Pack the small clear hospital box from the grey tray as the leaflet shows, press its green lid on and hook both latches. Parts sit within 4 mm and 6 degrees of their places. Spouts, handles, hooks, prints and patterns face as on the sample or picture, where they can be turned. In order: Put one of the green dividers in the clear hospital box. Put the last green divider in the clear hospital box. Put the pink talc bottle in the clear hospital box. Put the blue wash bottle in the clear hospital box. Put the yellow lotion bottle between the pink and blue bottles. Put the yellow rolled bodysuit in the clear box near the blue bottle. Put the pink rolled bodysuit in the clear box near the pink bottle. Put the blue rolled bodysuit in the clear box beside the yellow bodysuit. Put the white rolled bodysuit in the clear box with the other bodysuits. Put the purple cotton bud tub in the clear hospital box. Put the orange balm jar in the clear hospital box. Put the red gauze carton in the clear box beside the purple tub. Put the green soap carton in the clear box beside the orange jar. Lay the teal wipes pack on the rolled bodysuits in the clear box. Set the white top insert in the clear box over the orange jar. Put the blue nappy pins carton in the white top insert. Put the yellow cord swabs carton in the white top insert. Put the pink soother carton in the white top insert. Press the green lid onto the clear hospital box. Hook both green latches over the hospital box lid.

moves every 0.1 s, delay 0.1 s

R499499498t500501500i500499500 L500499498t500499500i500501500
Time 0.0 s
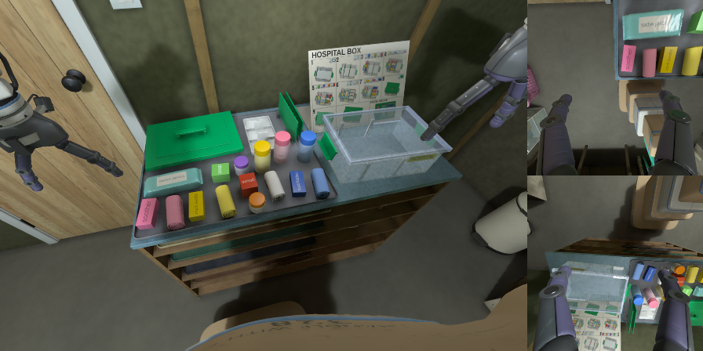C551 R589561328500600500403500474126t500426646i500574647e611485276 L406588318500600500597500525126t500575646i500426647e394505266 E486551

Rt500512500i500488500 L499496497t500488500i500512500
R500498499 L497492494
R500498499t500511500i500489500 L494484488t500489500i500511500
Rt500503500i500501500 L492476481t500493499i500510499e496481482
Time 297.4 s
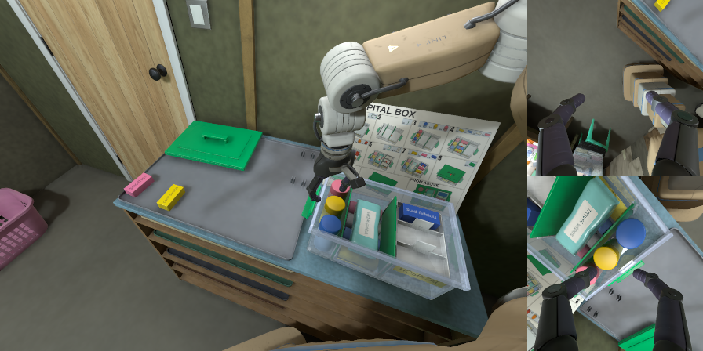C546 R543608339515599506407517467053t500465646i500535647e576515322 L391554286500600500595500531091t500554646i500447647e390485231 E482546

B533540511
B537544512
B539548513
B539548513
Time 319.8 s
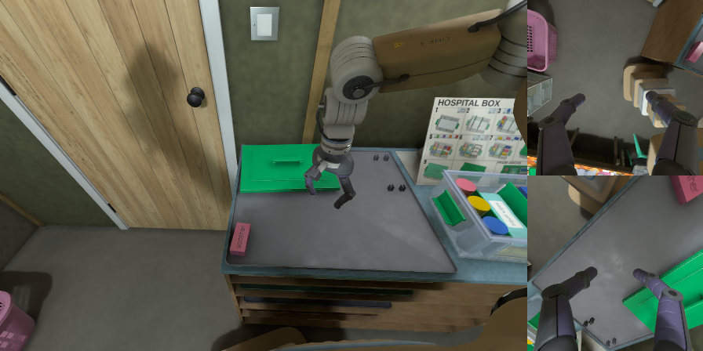C547 R540608336505599490427510567053t500465646i500535646e582517321 L391555285500600500595500531091t500554646i500447647e392485230 E482546

hold
R500499499
R497501498500499500500
R491503496500497501500
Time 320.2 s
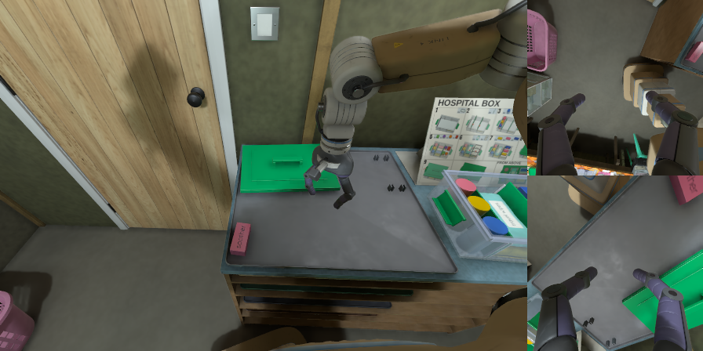C547 R539609336505599490427510567053t500465646i500535646e581517321 L391555285500600500595500531091t500554646i500447647e392485230 E482546

R483506493501494501500
R474510490502492501500
R465514488502489502500
R456518486502486503500
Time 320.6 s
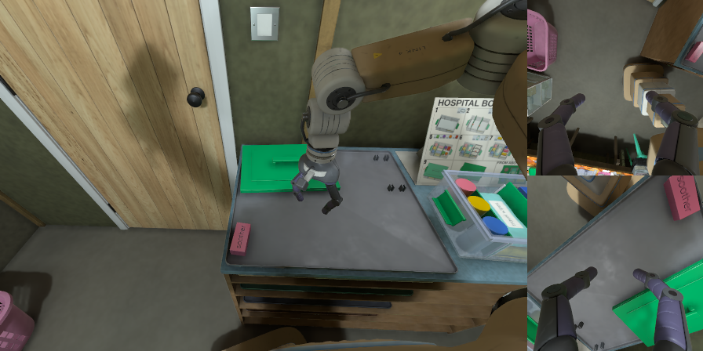C547 R530613333504600492420508559053t500465646i500535646e575519323 L391555285500600500595500531091t500554646i500447647e392485230 E482546

R451520484502485503500e454512502
R449521483502484502500
R450521484503484502500
R451520484503485503500
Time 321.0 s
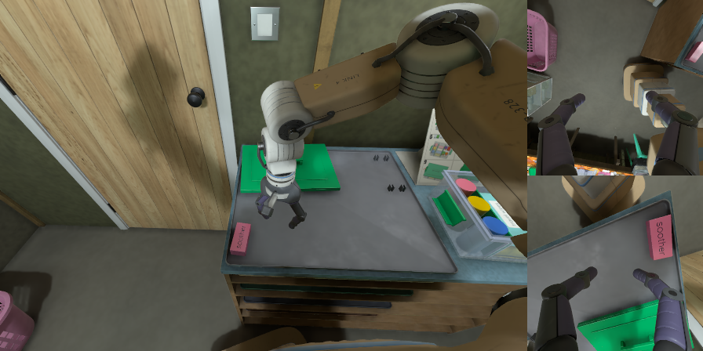C547 R505624325503600496407504536053t500465646i500535646e551527323 L391555285500600500595500531091t500554646i500447647e392485230 E482546

R458517486503487503500
R464515488502488502500
R472512490502491502500
R479508492502493502500
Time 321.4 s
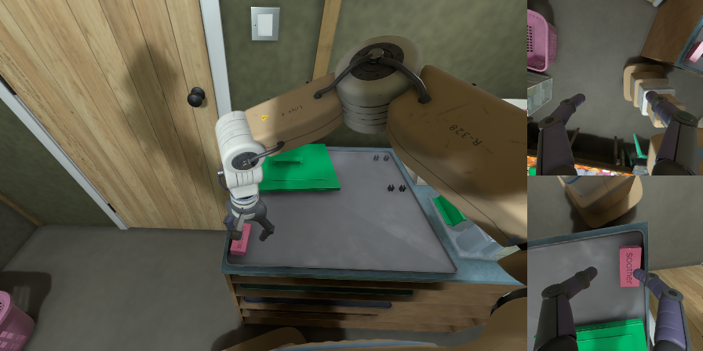C547 R489631320501600499402501519053t500465646i500535646e535533318 L391555285500600500595500531091t500554646i500447647e392485230 E482546

R487505495501495501500
R492503497501497501500
R496501498e494499497
R499500499500499500500
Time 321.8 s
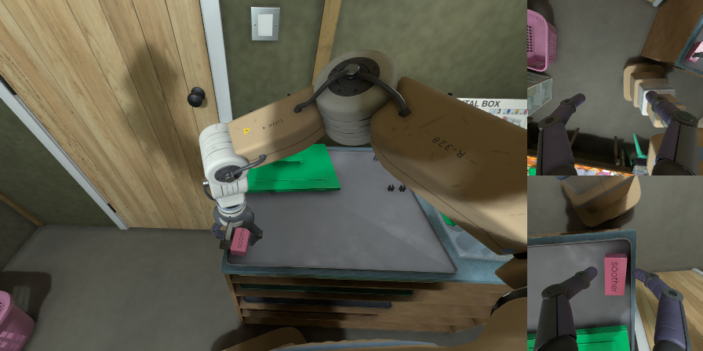C547 R484633319500600500401500514053t500465646i500535646e531534316 L391555285500600500595500531091t500554646i500447647e392485230 E482546

hold
hold
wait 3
R502499500
hold
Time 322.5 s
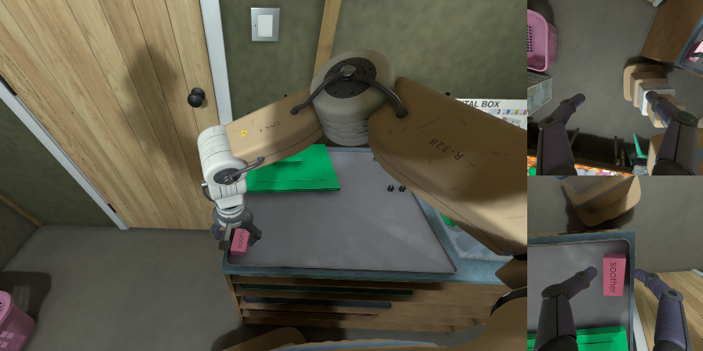C547 R484633319500600500401500514053t500465646i500535646e530534316 L391555285500600500595500531091t500554646i500447647e392485230 E482546

hold
hold
R502503499
R503508498
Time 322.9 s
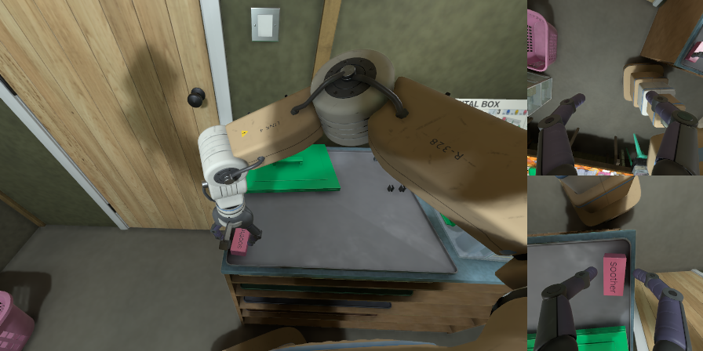C547 R484634319500600500401500514053t500465646i500535646e530534316 L391555285500600500595500531091t500554646i500447647e392485230 E482546

R503513498
R502515499
R502513500
R502509499
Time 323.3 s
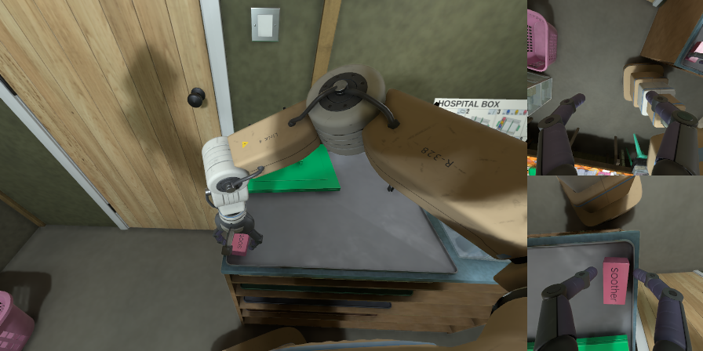C547 R485641319500600500401500514053t500465646i500535646e530539315 L391555285500600500595500531091t500554646i500447647e392485230 E482546

R501504499
R501502499
hold
hold
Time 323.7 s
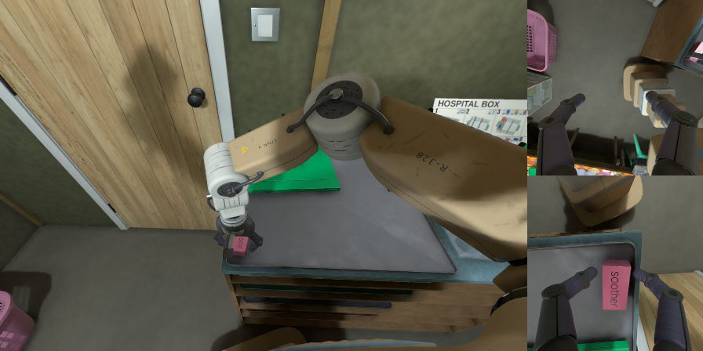C547 R485642319500600500401500514053t500465646i500535646e530541315 L391555285500600500595500531091t500554646i500447647e392485230 E482546

Rt500504500i500495500
hold
Rt500504500
Rt500504500i500495500
Rt500504500i500495500
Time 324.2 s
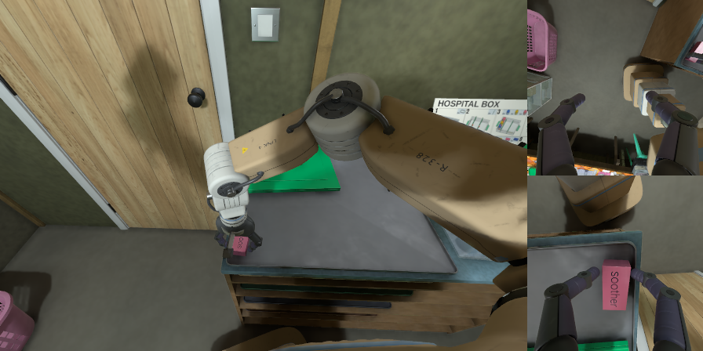C547 R485642319500600500401500514044t500470646i500530647e530541315 L391555285500600500595500531091t500554646i500447647e392485230 E482546

Rt500504500i500495500
Rt500504500i500495500
Rt500502500i500496499
Rt500505499i500491498
Rt500508498i500487496
hold
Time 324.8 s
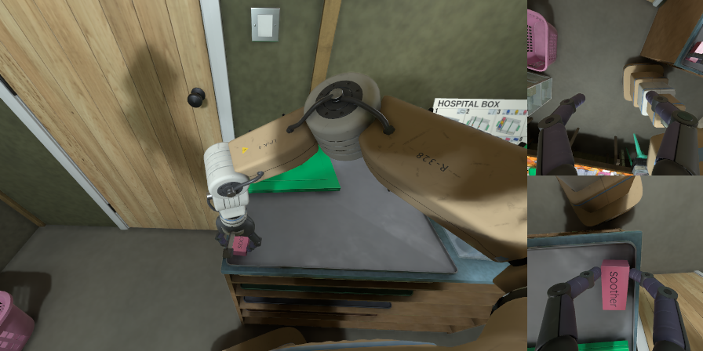C547 R485642319500600500401500514038t500472646i500527647e530541315 L391555285500600500595500531091t500554646i500447647e392485230 E482546

Rt500510497i500487496
Ri500487497
hold
Rt500509498
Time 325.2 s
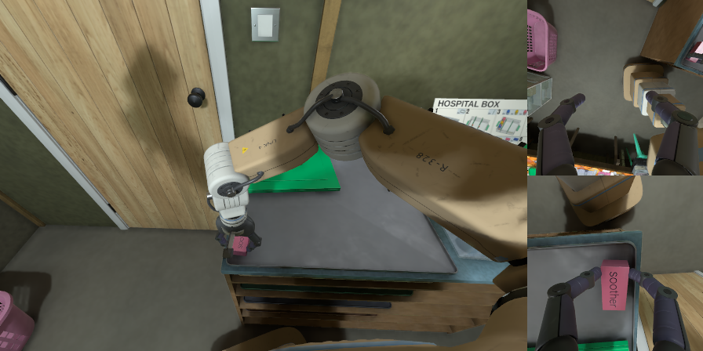C547 R485642319500600500401500514036t500473646i500526646e530541315 L391555285500600500595500531091t500554646i500447647e392485230 E482546

R501498499
R502494499
R504488500
R512483504500502501500
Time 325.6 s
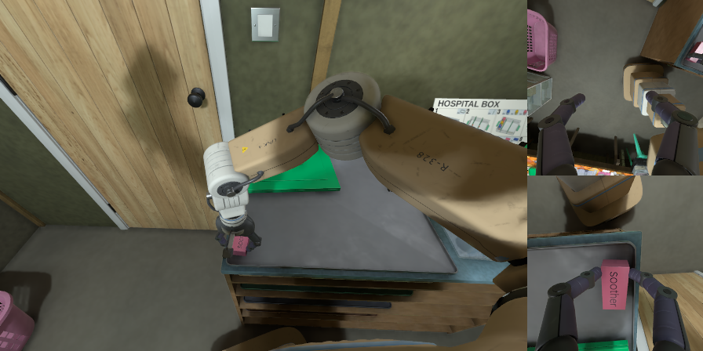C547 R485641319500600500401500514036t500473646i500526646e530539316 L391555285500600500595500531091t500554646i500447647e392485230 E482546

R522480509500504500500
R535479515500506500500
R546480519500508500500e542481515
R553481522500510500500e548482513
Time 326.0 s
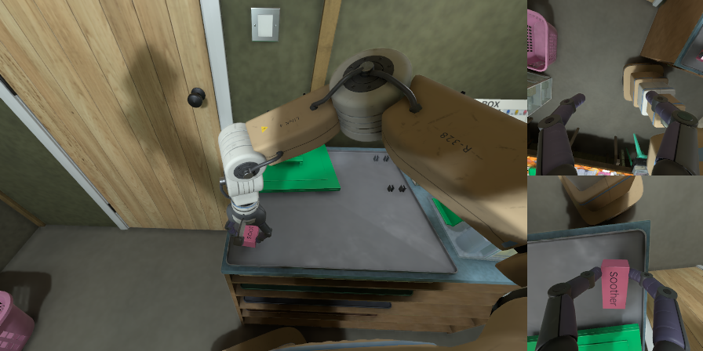C547 R496633324499600500402499521036t500473646i500526646e545532322 L392555285500600500595500531091t500554646i500447647e392485230 E482546

R556481524499510500500e550484509
R558481525499510499500
R557482523500510499500
R558481524500510499500
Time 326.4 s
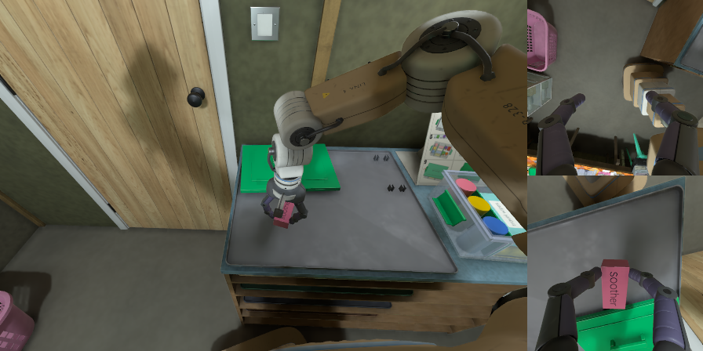C547 R520624335499600500406499535036t500473646i500526646e568524325 L391555285500600500595500531091t500554646i500447647e392485230 E482546

R558481525500510500500
R556482524500510500500
R557481525500511499500
R558481525500511499500
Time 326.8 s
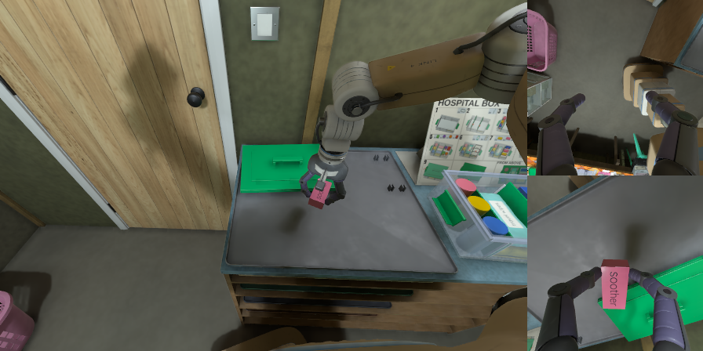C547 R541618345499600500412499548036t500473646i500526646e585522322 L391555285500600500595500531091t500554646i500447647e392485230 E482546

R556481524500510499500
R551483521500509499500
R545484519500508499500
R536487515501507499500
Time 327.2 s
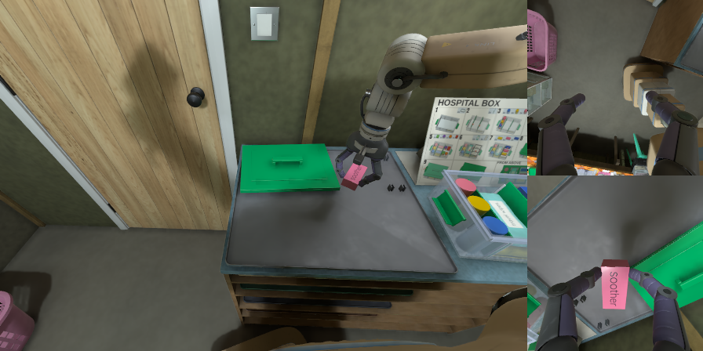C547 R565610356499600500420499560036t500473646i500526646e598520317 L391554285500600500595500531091t500554646i500447647e392485230 E482546

R527490511501505499500
R518493507500503499500
R511495504500502499500
R505496502
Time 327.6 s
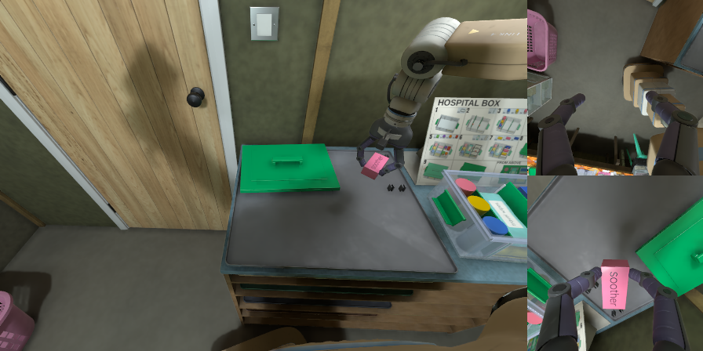C547 R578606361499600500425500567036t500473646i500526646e601520315 L391554285500600500595500531091t500554646i500447647e391485230 E482546

R502497500
hold
hold
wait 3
R498498498
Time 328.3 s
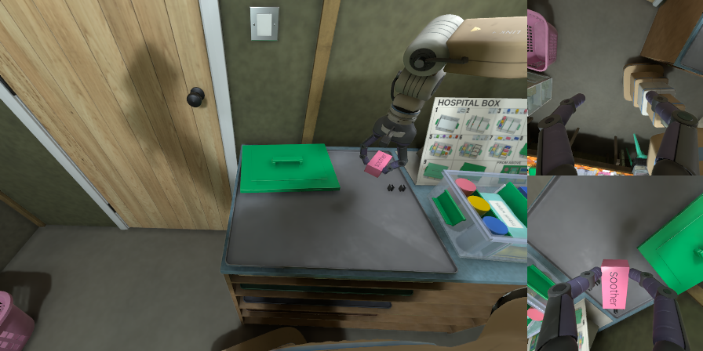C547 R580606362500600500426500567036t500473646i500526646e601520315 L391554285500600500595500531091t500554646i500447647e392485230 E482546

hold
hold
hold
B500498499
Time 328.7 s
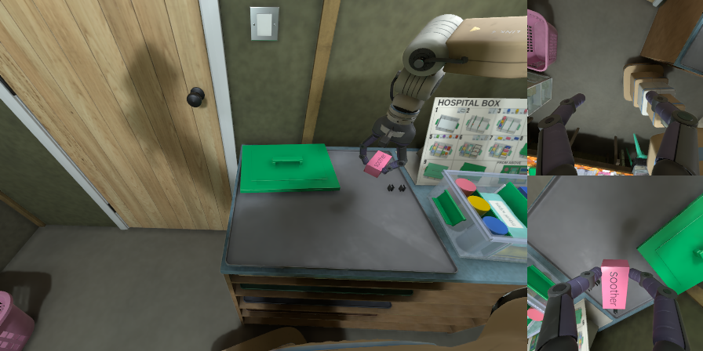C547 R580605362500600500426500567036t500473646i500526646e601520315 L391554285500600500595500531091t500554646i500447647e392485230 E482546

B499491492
B497479482
R503500499 B495467472
R505501499500501501500 B494457464
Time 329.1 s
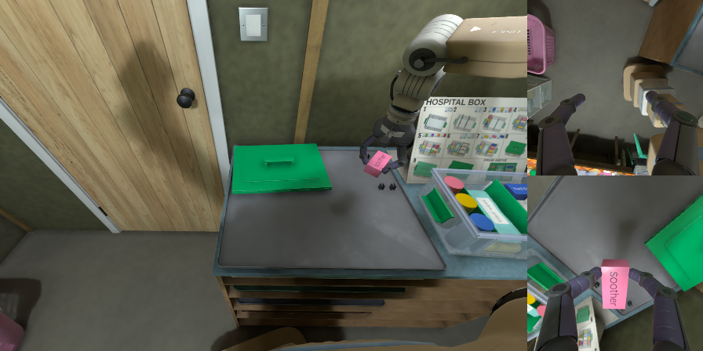C547 R581605362500600500426500567036t500473646i500526646e603520315 L392555285501600500595500531091t500554646i500447647e394484230 E482546

B493449457
R501499499 B492445453
B491445453
B491446454
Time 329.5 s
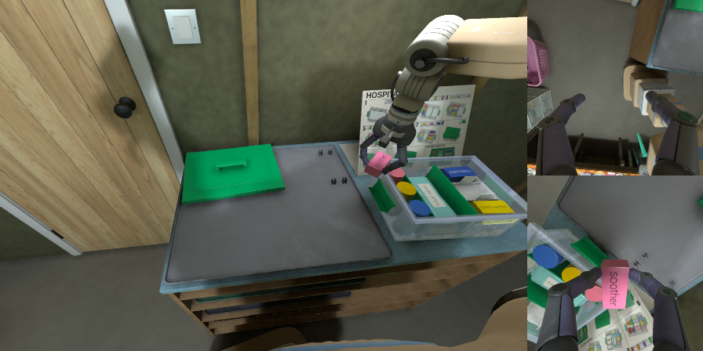C547 R579606362500600500427500568036t500473646i500526646e601520314 L391554285500600500595500531091t500554646i500447647e391485229 E482546

B492451458
B494458464
B496468473
B497480483
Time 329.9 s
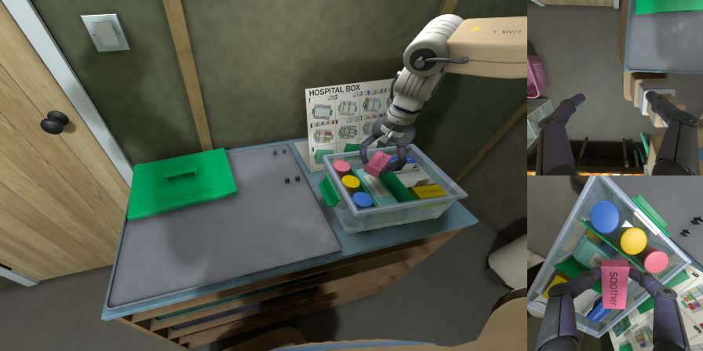C547 R579606362499600500427499568036t500473646i500526646e599520315 L391554285500600500595501531091t500554646i500447647e390485229 E482546

hold
hold
hold
hold
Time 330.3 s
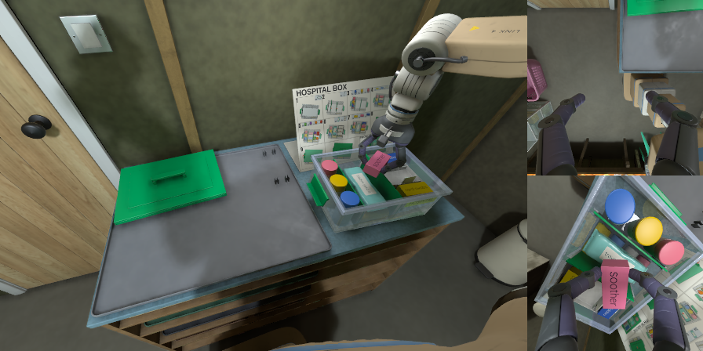C547 R579605362500600500426500568036t500473646i500526646e601519315 L391555285500600500595500532091t500554646i500447647e392485230 E482546

hold
hold
hold
hold
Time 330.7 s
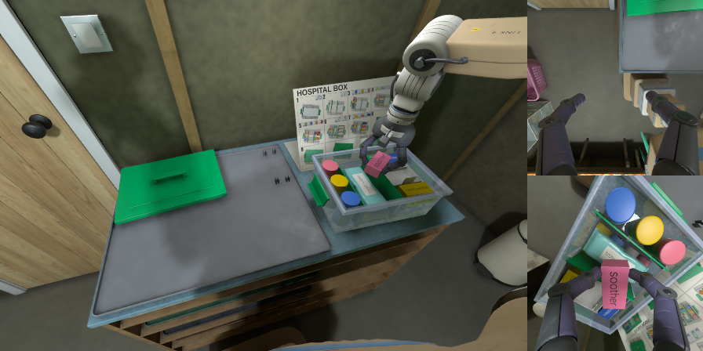C547 R579606362500600500426500568036t500473646i500526646e601520315 L391554285500600500595500531091t500554646i500447647e391485230 E482546

R503499500500503500500
R510500502500507500500
R519501506500513500500
R527501510500519500500
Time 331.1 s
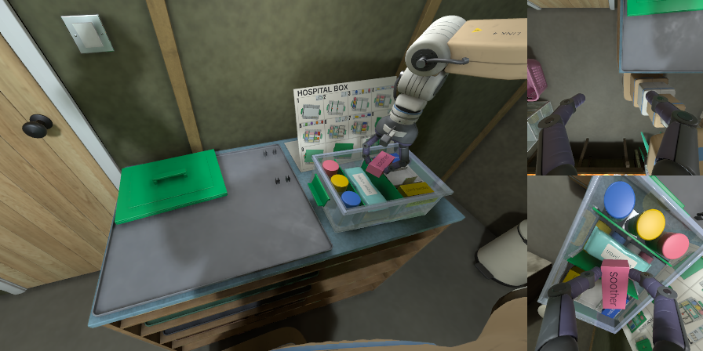C547 R584606364499600500434500575036t500473646i500526646e602521315 L391555285500600500595500531091t500554646i500447647e392485230 E482546

R533502512501524499500
R535503512501525499500
R531502511501523499500
R524501509501518499500
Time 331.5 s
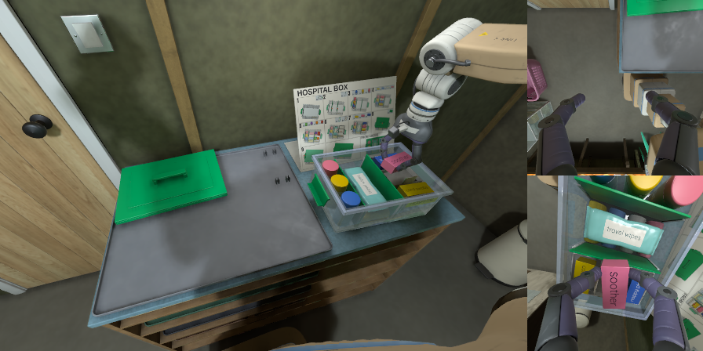C547 R597608369500600500461500592036t500473646i500526646e601524316 L391554285500600500595500531091t500554646i500447647e391485230 E482546

R515500505500512499500
R510499502500507500500
R505498501501504500500
R503499499
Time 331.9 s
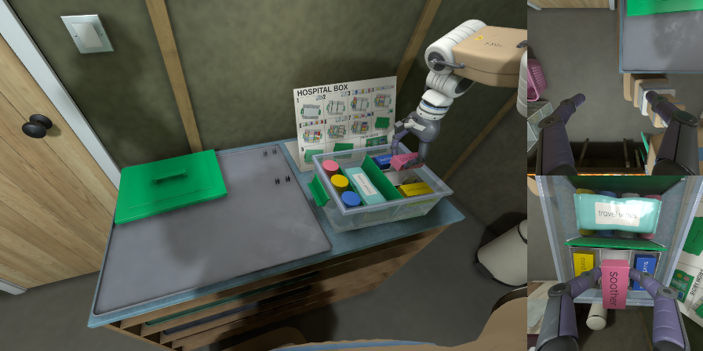C547 R603608372500600500478500597036t500473646i500526646e597527319 L391554285500600500595500531091t500554646i500447647e392485230 E482546

R501499498500501499500
hold
hold
R499498498
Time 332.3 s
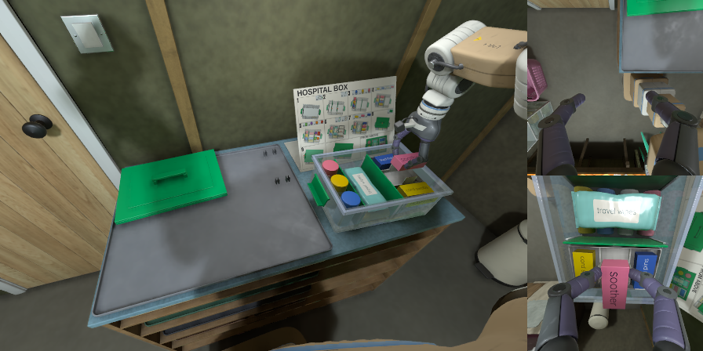C547 R604609372500600500478500598036t500473646i500526646e597527319 L391554285500600500595500531091t500554646i500447647e392485230 E482546

hold
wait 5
R499502498501501499500
R499507498501501497500
R500514498
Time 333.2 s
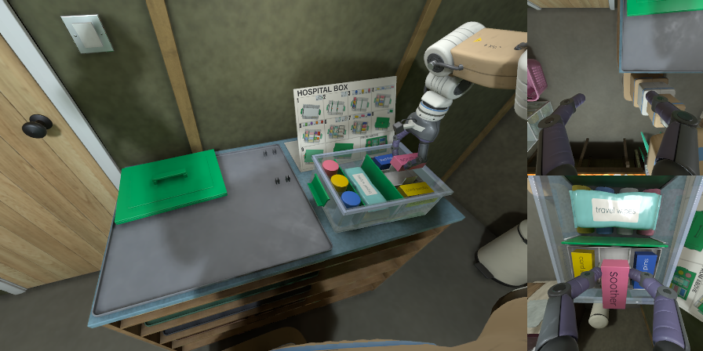C547 R604610373502600501479500598036t500473646i500526646e597528319 L391554285500600500595500531091t500554646i500447647e391485230 E482546

R500521498
R499522498
R499520498
R499515498
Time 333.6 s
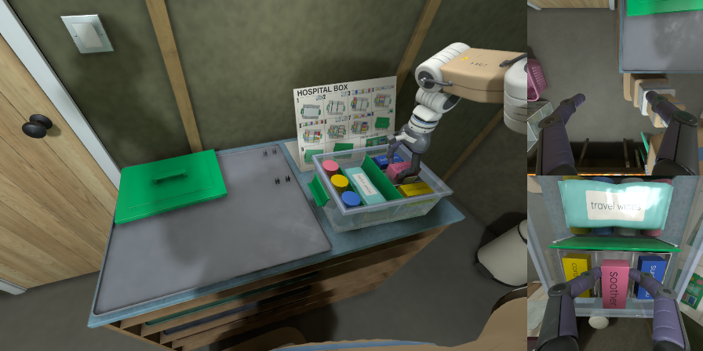C547 R604620373503600500479500598036t500473646i500526646e597534320 L391554285500600500595500531091t500554646i500447647e391485230 E482546

R499511498
R500506497
R499502498
hold
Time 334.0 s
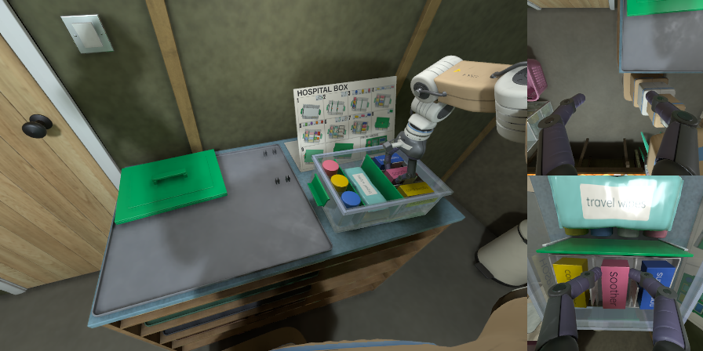C547 R604624372503600500479500598036t500473646i500526646e597536320 L391554285500600500595500531091t500554646i500447647e392485230 E482546

R499498498
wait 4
R500498497
hold
hold
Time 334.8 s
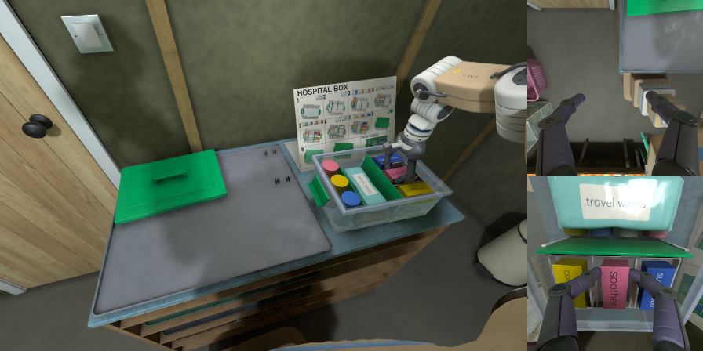C547 R604624372503600501479500598036t500473646i500526646e597536320 L391554285500600500595500531091t500554646i500447647e392485230 E482546

hold
Rt500505499i500493499
Rt500501500i500499500
Rt500498500i500502500
Rt500496500i500503500
hold
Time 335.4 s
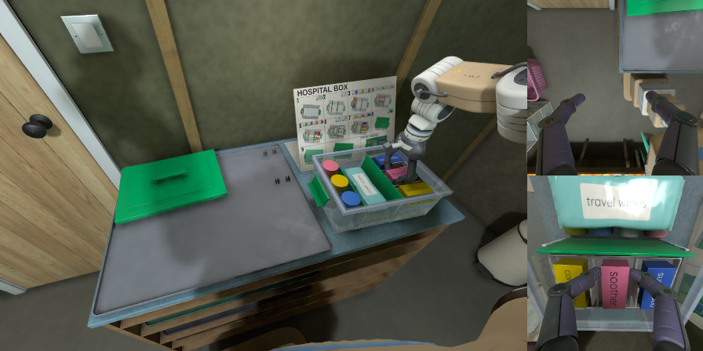C547 R604624372503600501479500598039t500472646i500528647e597536320 L391554285500600500595500531091t500554646i500447647e392485230 E482546

hold
Ri500502500
hold
R499495498
R499489498
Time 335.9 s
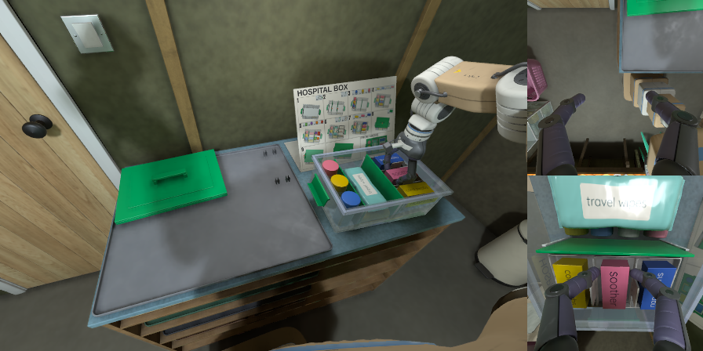C547 R604624372503600501479500598045t500469646i500531647e597536320 L391554285500600500595500531091t500554646i500447647e392485230 E482546

R500483498
R500478497
R496477498500499500500
R491481500501496500500
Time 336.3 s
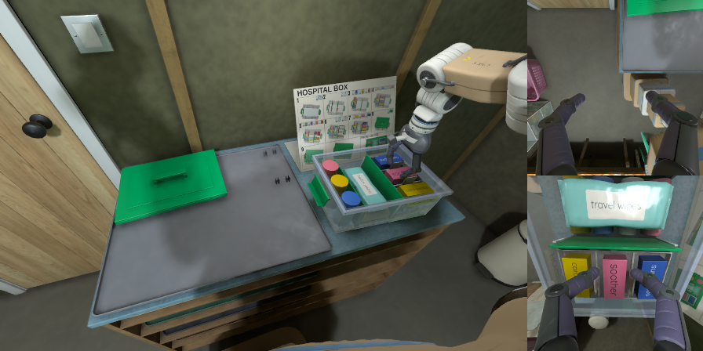C547 R604617372503600501479500598045t500469646i500531647e598533319 L391554285500600500595500531091t500554646i500447647e391485230 E482546

R483486504503491500500t500488500i500512500
R472487508505484500500t500476500i500524500
R462488511507478500500t500467500i500534500
R454489514509474499500t500470500i500530500
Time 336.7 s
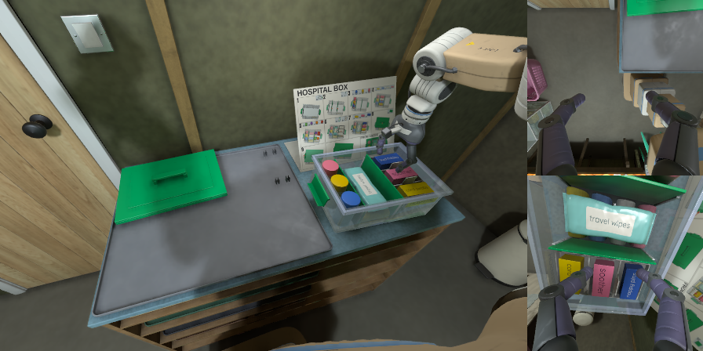C547 R592611377502600509457493590087t500447647i500551648e598527318 L391554285500600500595500531091t500554646i500447647e392485230 E482546

R453490515509474499500t500483500i500520499
R456491514508476498500t500492500
R463493511507479498500t500496499
R471494509506483498500
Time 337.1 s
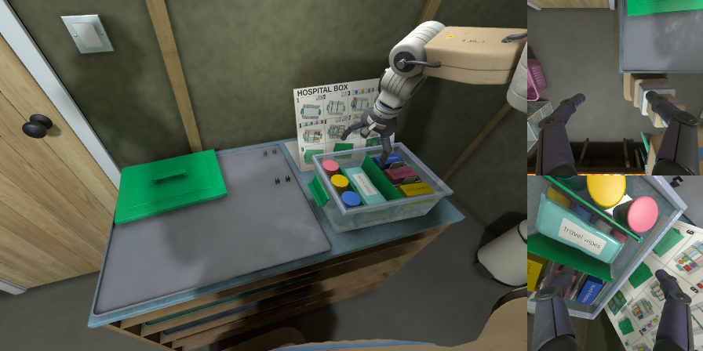C547 R574607384499598521427485567124t500429646i500570647e594525320 L391555285500600500595500531091t500554646i500447647e392485230 E482546

R479495506505488499500t500499500
R487496503503493499500
R492497501502496500500
R496498500501497500500t500501500
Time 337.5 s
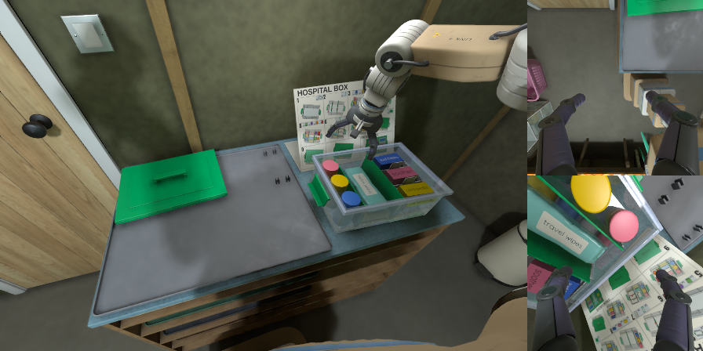C547 R567606386498597526419483556126t500428646i500570647e591524321 L391554285500600500595500531091t500554646i500447647e392485230 E482546

R498499499
hold
R500498499
hold
hold
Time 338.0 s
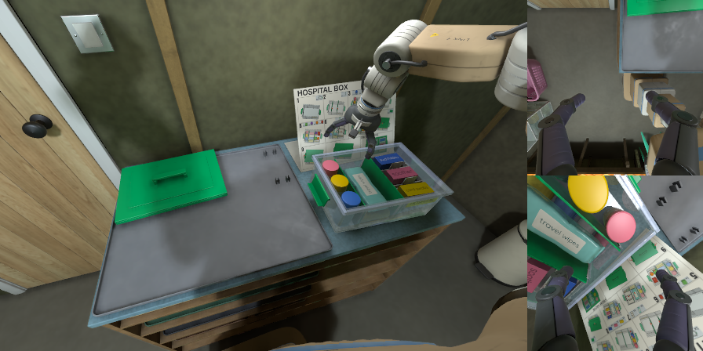C547 R566606386498597526418483555125t500429646i500570647e591524321 L391554285500600500595500531091t500554646i500447647e392485230 E482546

hold
hold
R501499498
hold
R501499499
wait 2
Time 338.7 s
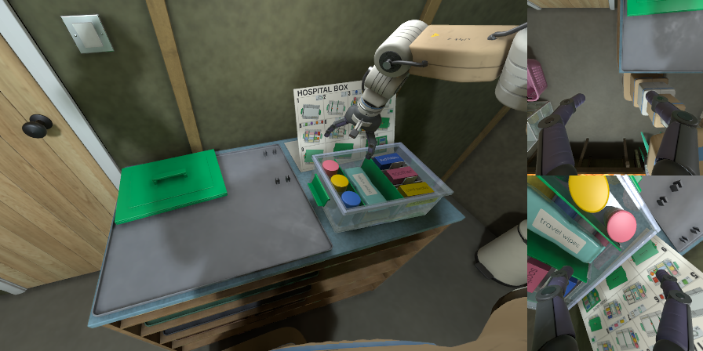C547 R566606387498597526418483555125t500429646i500570647e591524321 L391554285500600500595500531091t500554646i500447647e392485230 E482546

hold
B501506502
B502516506
B503527510
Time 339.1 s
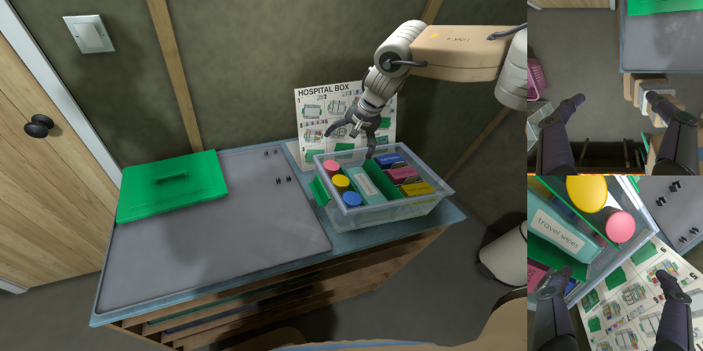C547 R566607386497597525418483555125t500429646i500570647e589524320 L391554285499600500595501531091t500554646i500447647e390485229 E482546

B504538514
B505548517
B505555520
B506560522
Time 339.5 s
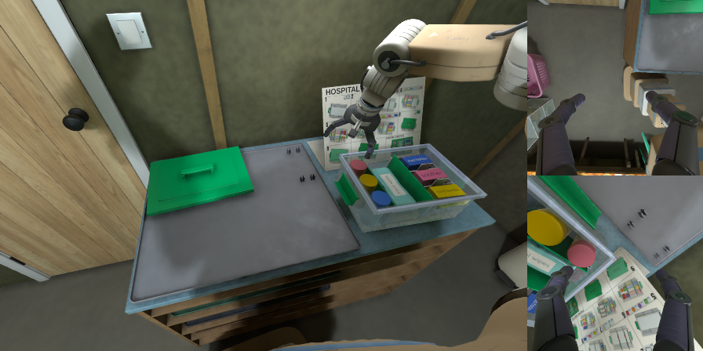C547 R566606386498597526418483555125t500429646i500570647e590524321 L391555285500600500595500532091t500554646i500447647e391485229 E482546

B506564524
B506564524
B506563523
B506559522
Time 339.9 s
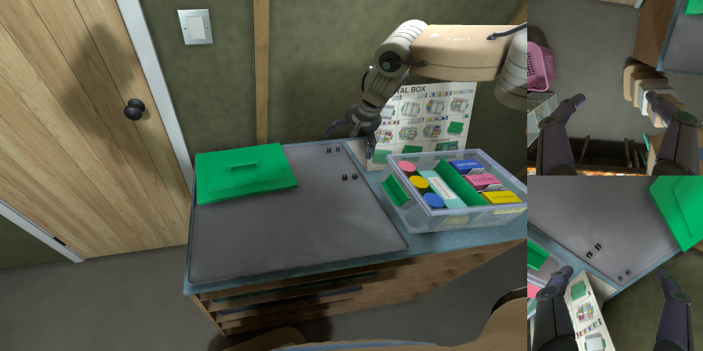C547 R567606386498597526418484555125t500429646i500570647e595524321 L391555285500600500595500531091t500554646i500447647e395485231 E482546

B505555521
B505549518
B504539514
B503530511
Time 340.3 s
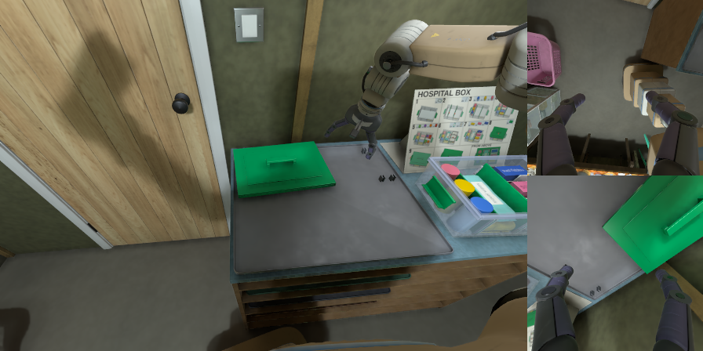C547 R567606386498597526418484555125t500429646i500570647e595524321 L391555285500600500595500531091t500554646i500447647e395485231 E482546

B502517506
hold
hold
hold
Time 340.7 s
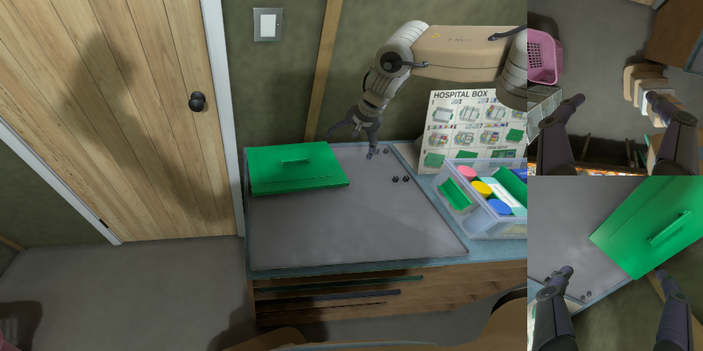C547 R567606387498597526418483555125t500429646i500570647e591524321 L392554285500600500595500531091t500554646i500447647e392484230 E482546

hold
hold
hold
hold
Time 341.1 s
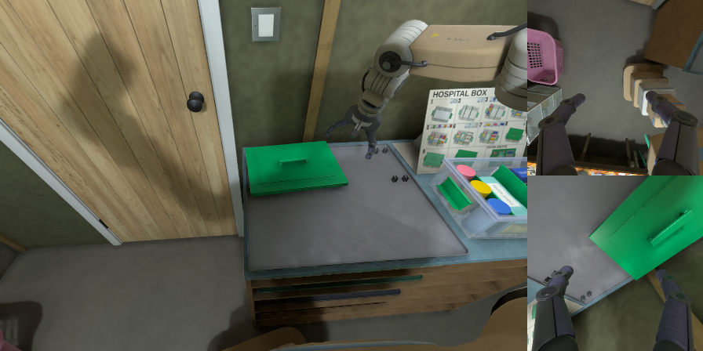C547 R566606387498597526418483555125t500429646i500570647e591524321 L391555285500600500595500531091t500554646i500447647e392485230 E482546

hold
R497500500501498500500
R492502501502495499500
R484506504503491498500
